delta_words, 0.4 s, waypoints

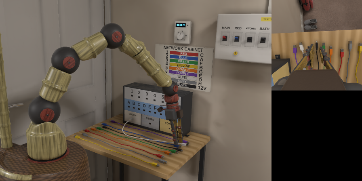R 222 622 1346, 16 98 -11, -58 1 -81, 20. Camera 678, 0 25 97, 100 -1 0

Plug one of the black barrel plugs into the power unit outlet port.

R left 2 down 34 away 3 tipnear 1
